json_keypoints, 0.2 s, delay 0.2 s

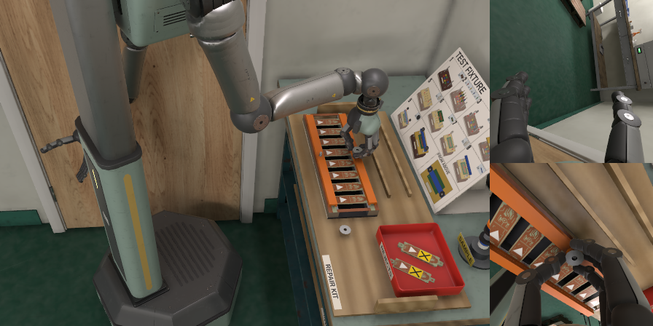R 504 -324 850, 0 0 -100, 39 -92 0, 23, tips 0 -17 144, 23 7 144, 0 24 147, -23 8 144. L -217 254 655, -87 -17 -47, -50 39 77, 126, tips 0 76 145, 23 -74 147, 0 -74 147, -23 -74 147. Base. Camera -353 -1021 1845, 39 58 -71, 85 -53 3
{"right": {"points": [504.1, -323.7, 970.1, 495.2, -304.3, 850.0, 511.9, -344.0, 850.1], "thumb": [0.0, -16.5, 144.1], "index": [23.0, 6.9, 143.7], "middle": [0.0, 24.2, 147.5], "ring": [-23.0, 8.2, 144.0]}, "left": {"points": [-113.4, 274.3, 711.3, -253.6, 282.6, 711.6, -181.2, 225.2, 598.5], "thumb": [0.0, 75.7, 144.9], "index": [23.0, -74.1, 146.5], "middle": [0.0, -74.1, 146.5], "ring": [-23.0, -74.1, 146.5]}, "base": [0.0, 0.0, 0.000]}

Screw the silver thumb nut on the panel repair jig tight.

{"right": {"points": [506.9, -324.9, 970.2, 513.7, -313.5, 850.1, 498.8, -337.1, 850.2], "thumb": [0.0, -5.7, 139.5], "index": [23.0, 7.5, 144.3], "middle": [0.0, 8.9, 143.4], "ring": [-23.0, 9.2, 144.1]}, "left": {"points": [-113.7, 274.0, 711.4, -253.9, 282.3, 711.7, -181.5, 224.9, 598.6]}, "base": [-0.1, 0.0, 0.000]}
